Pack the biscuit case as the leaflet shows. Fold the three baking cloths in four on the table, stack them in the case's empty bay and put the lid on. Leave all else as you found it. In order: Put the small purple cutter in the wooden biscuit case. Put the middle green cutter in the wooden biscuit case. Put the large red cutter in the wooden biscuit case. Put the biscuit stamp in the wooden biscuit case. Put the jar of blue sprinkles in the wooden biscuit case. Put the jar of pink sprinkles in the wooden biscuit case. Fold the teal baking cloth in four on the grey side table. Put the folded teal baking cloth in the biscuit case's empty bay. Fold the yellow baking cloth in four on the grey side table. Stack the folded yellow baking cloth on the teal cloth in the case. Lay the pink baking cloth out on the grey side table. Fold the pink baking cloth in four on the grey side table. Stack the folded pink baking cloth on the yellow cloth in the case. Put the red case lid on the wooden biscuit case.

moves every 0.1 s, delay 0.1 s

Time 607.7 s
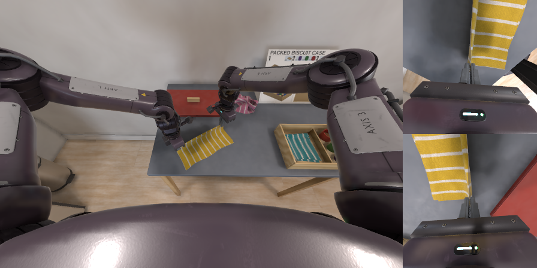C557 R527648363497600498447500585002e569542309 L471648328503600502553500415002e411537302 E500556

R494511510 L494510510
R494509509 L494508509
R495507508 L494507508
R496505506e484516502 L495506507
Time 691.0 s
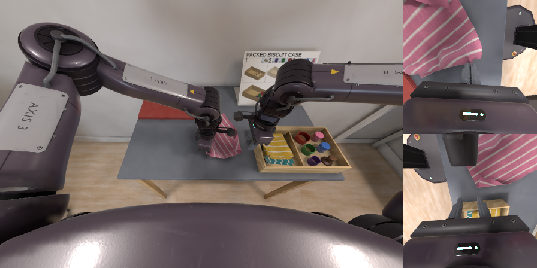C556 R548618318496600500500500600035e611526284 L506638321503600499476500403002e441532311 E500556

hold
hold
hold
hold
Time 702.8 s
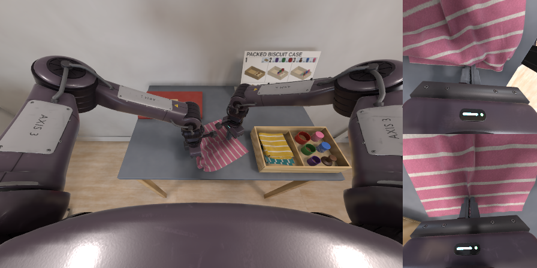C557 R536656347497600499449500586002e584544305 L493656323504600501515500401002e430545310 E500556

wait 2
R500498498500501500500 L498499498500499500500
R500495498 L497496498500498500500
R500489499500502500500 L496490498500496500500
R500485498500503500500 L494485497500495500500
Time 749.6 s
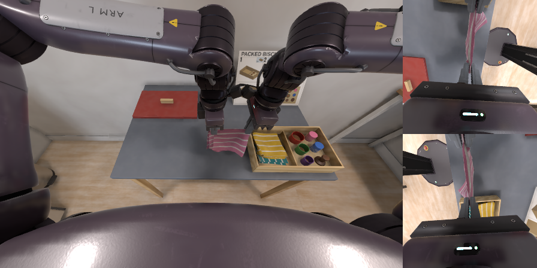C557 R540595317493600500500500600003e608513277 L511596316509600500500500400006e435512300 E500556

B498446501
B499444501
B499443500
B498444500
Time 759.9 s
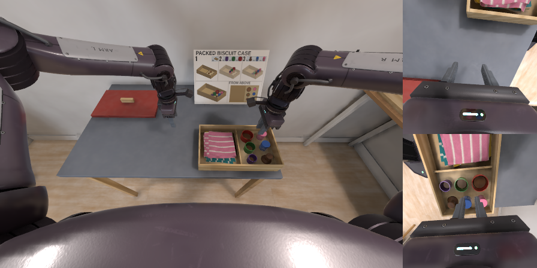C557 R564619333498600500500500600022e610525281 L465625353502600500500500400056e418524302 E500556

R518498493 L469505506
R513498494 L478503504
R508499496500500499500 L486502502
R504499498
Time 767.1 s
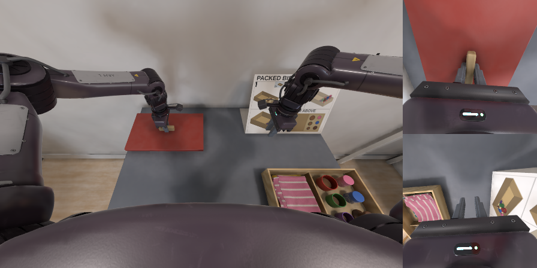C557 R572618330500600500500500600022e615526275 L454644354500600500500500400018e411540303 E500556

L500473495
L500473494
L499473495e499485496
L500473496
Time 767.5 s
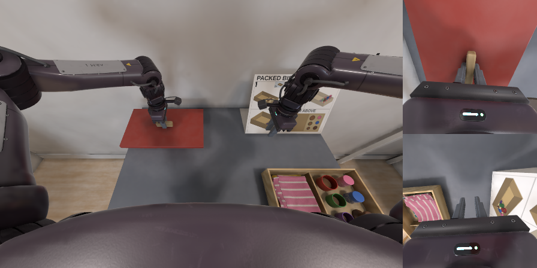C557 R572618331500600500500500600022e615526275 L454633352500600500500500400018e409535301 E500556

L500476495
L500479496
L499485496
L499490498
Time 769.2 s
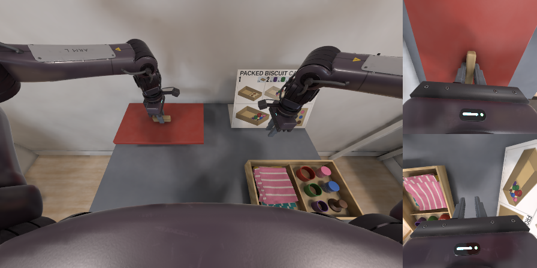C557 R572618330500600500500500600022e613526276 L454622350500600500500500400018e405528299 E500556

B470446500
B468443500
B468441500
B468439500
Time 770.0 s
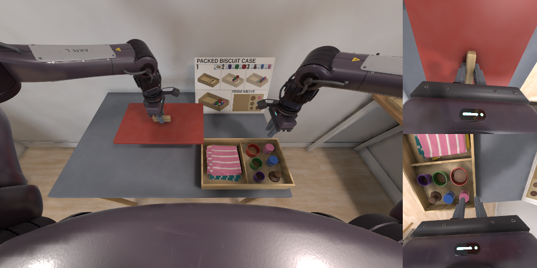C557 R571618331500600500500500600022e611526277 L454622351500600500500500400018e403529300 E500556

B472448500
B474453500
B477458500
B480463500
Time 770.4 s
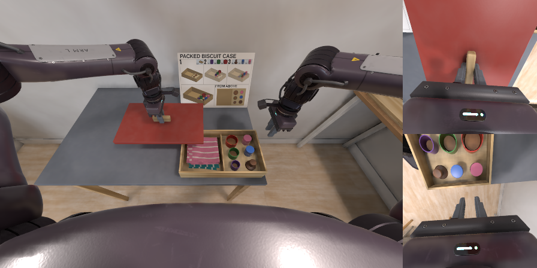C557 R571618331500600500500500600022e612526277 L454622351500600500500500400018e404529299 E500556

B484469500
B488477500
B491484499
B495491499
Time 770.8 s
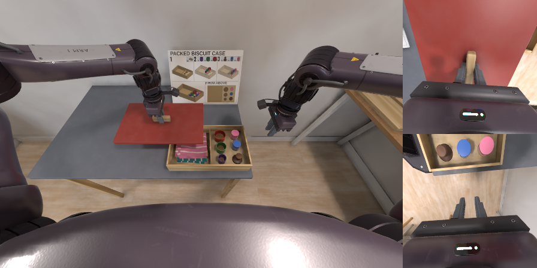C557 R571619331500600500500500600022e613526276 L453622351500600500500500400018e405529299 E500556

hold
hold
hold
hold
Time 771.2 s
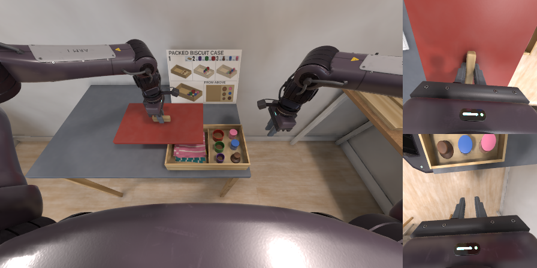C557 R571618331500600500500500600022e615526275 L454622351500600500500500400018e407529298 E500556

hold
hold
hold
hold
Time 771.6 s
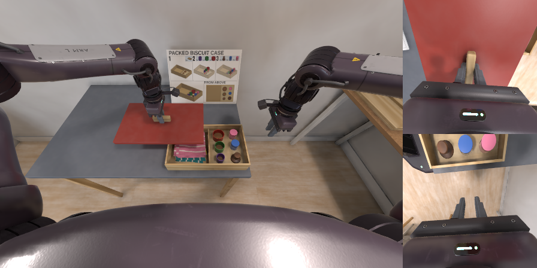C557 R571618331500600500500500600022e615526275 L454622351500600500500500400018e407528298 E500556

hold
hold
L504498497
L509498495
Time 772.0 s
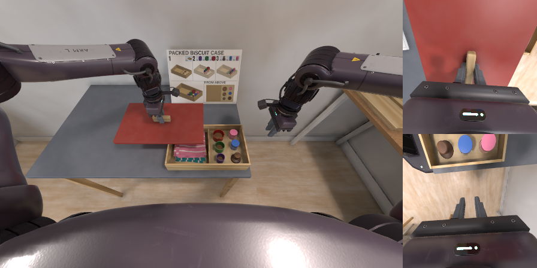C557 R572618331500600500500500600022e615526275 L454622351500600500500500400018e407528298 E500556

L517499492
L523500489
L527500487
L529500487
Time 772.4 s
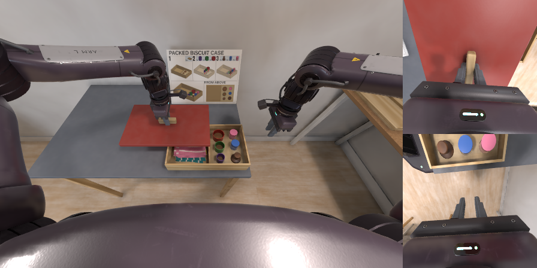C557 R572618331500600500500500600022e615526275 L463623347500600500500500400018e410529299 E500556

L529500487
L528499487
L528500487e518500507
L528500487e520499507
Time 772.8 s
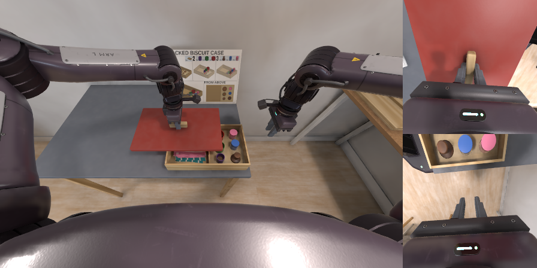C557 R571618331500600500500500600022e615526275 L475623342500600500500500400018e416530303 E500556

L528499487
L528499487
L528500487
L528500487e525498505
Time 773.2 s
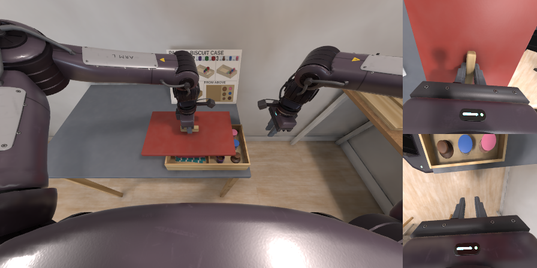C557 R571618331500600500500500600022e615526275 L488624337500600500500500400018e424530306 E500556

L527500487e527493503
L527500488e525494502
L525501489
L522504489
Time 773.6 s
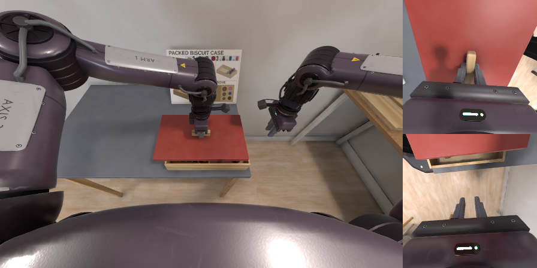C557 R571618331500600500500500600022e615526275 L501625332500600500500500400018e434528307 E500556

L513507492
L505509497
L500509499
L499508499
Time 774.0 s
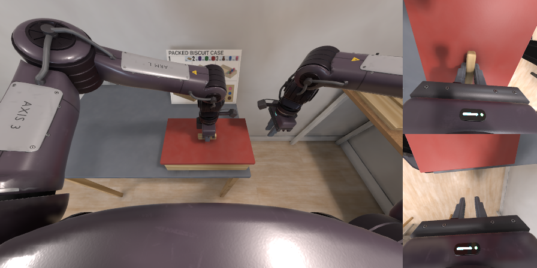C557 R571618331500600500500500600022e615526275 L506629330500600500500500400018e440531308 E500556

L499505499
L499503498
hold
hold
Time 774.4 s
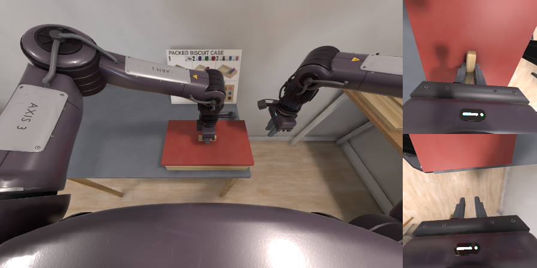C557 R571618331500600500500500600022e615526275 L506631330500600500500500400018e441533309 E500556

hold
L499499499
L499500499
L499501499500499500500
L499502499
L499502499
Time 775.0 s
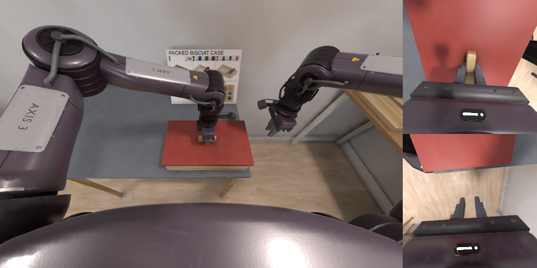C557 R571618331500600500500500600022e615526275 L506632330500600500500500400018e441533309 E500556

L499502499
L499502499
L499502499
L499502499
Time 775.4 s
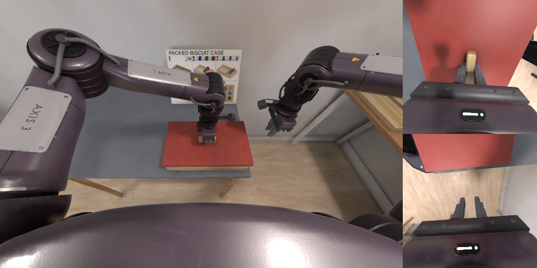C557 R571618331500600500500500600022e615526275 L506634330500600500501500400018e441534309 E500556

L499501499
hold
hold
L498499499
L498500499
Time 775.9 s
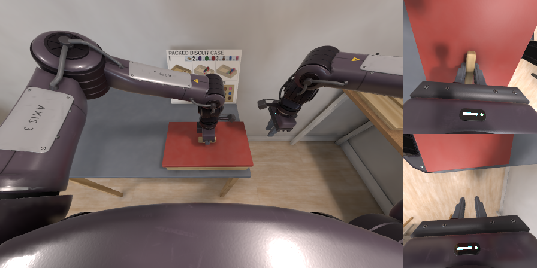C557 R571618331500600500500500600022e615526275 L506635330500600500501500400018e441535309 E500556

L499501499
L500501499
L499501499
L499501499
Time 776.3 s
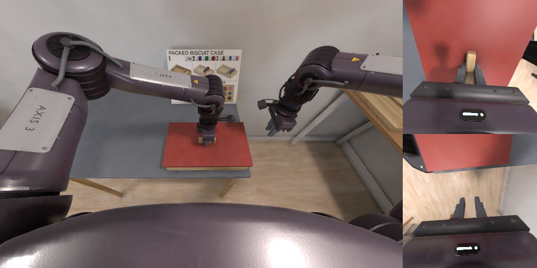C557 R571618331500600500500500600022e615526275 L506636330500600500501500400018e441535309 E500556

L499501499
L499501499
hold
hold
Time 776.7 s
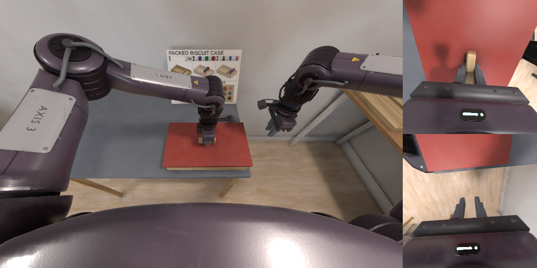C557 R571618331500600500500500600022e615526275 L506636330500600500501500400018e442536310 E500556

L499502499
L499504499
L499506499
L499508499
L499510499
hold
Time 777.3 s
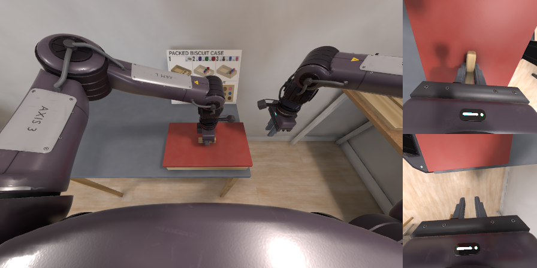C557 R571618331500600500500500600022e615526276 L506636331500600500501500400018e442536310 E500556

L499511499
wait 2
L499509499
L499507499
L499504499
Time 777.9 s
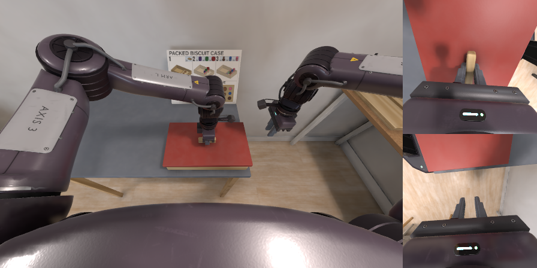C556 R571619331500600500500500600022e615526277 L506636331500600500501500400018e442536310 E500556

L499501499
L499499499
L499498499
hold
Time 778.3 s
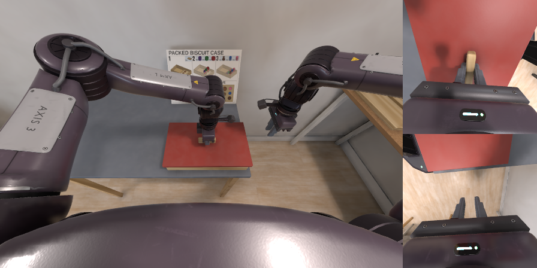C557 R571618331500600500500500600022e615526275 L506636330500600500501500400018e441536310 E500556

hold
L499499498500500500532
hold
hold
hold
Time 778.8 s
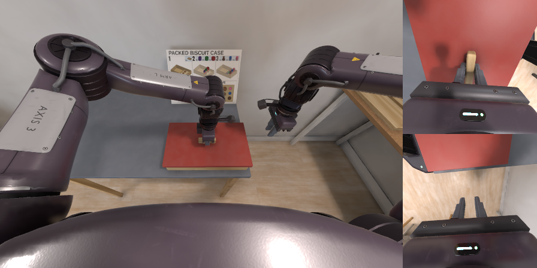C557 R571618331500600500500500600022e615526275 L506636330500600500500500400028e441536309 E500556

hold
hold
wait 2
L499494499e502495499
L499487499e501491498
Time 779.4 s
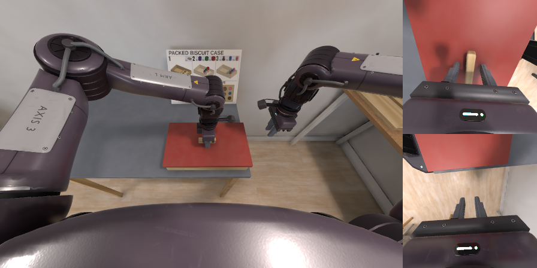C557 R571618331500600500500500600022e615526275 L506636330500600500500500400050e441536309 E500556

L499478499e498487497
L498469498
L494465496
L491466493e490477492
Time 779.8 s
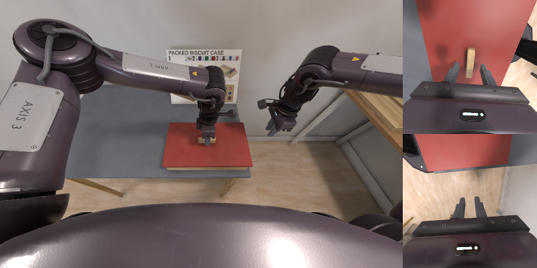C557 R571618331500600500500500600022e615526275 L506627330500600500501500400050e440530308 E500556

L484470489e485473489
L477475485e478478489
L472481482e472487490
L471484481e470491490
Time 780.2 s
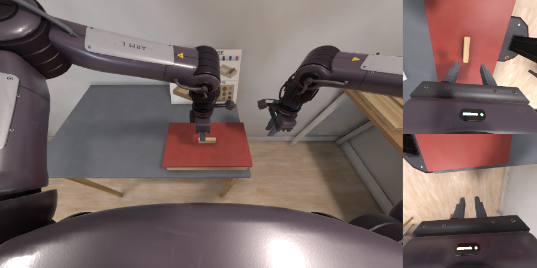C557 R571618331500600500500500600022e614526275 L499614326500600500500500400050e432519304 E500556

L471485481e471489487
L471485481e474483482
L473487482e477485482
L478488484
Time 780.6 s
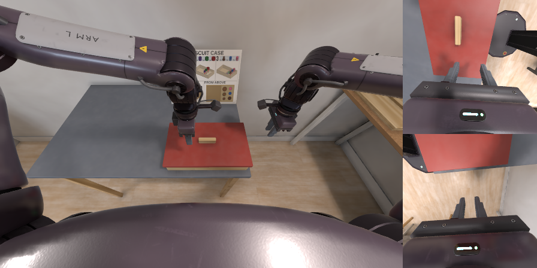C557 R571618331500600500500500600022e615526275 L487607318500600500501500400050e419514297 E500556

L484492488
L490495493
L495498497
L498499499
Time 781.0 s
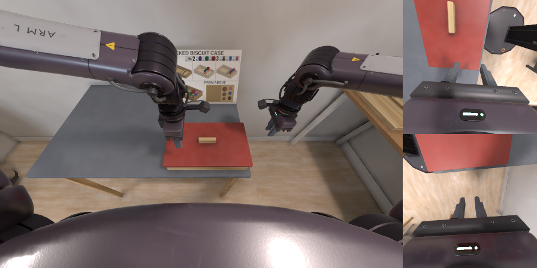C557 R572618331500600500500500600022e615526276 L480603313500600500500500400050e412511292 E500556

hold
hold
hold
hold
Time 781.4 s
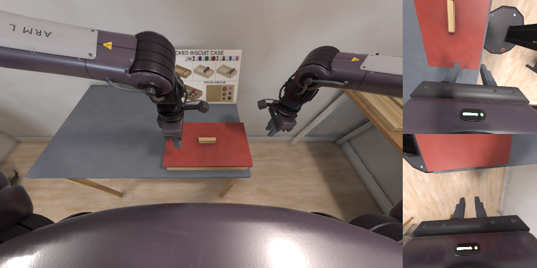C557 R571618331500600500500500600022e615526275 L480603313500600500500500400050e411511292 E500556

hold
hold
hold
hold
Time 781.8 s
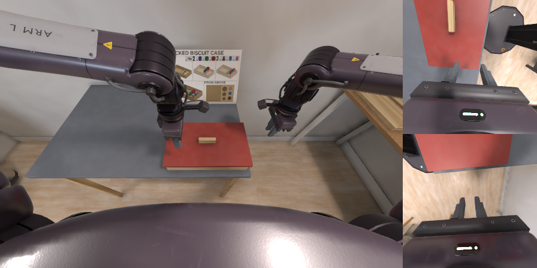C557 R571618331500600500500500600022e615526275 L480603313500600500500500400050e411511292 E500556

done
